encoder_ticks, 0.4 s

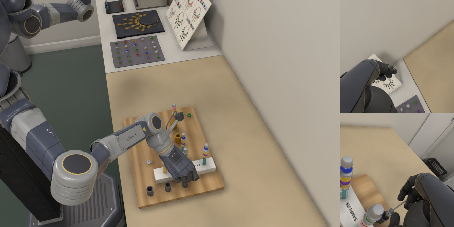R joints 53 83 -113 91 40 -73 119, 546 -338 108, 15 5 -99, 50 -87 3, 13, tips 17 27 106, 18 67 108, 6 44 74, -10 40 66, -21 39 60. L joints 47 77 -28 93 52 -115 13, 505 338 417, 0 0 -100, -100 0 0, 96, tips 15 12 123, 21 -106 124, 4 -106 125, -13 -107 122, -28 -104 102. Torso joints 627. Base. Camera 390 -814 974, 14 65 -74, 97 -23 -1
2646,2996,766,3087,2507,1216,3406,13,17,27,106,18,67,108,6,44,74,-10,40,66,-21,39,60,2588,2920,1731,3108,2638,736,2197,96,15,12,123,21,-106,124,4,-106,125,-13,-107,122,-28,-104,102,627,0,0,2048

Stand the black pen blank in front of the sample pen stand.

2639,2970,754,3069,2484,1225,3416,13,17,27,106,17,68,108,6,44,74,-10,40,66,-21,39,60,2588,2920,1731,3107,2637,737,2196,96,15,12,123,21,-106,124,4,-106,125,-13,-107,122,-28,-104,102,627,0,0,2048
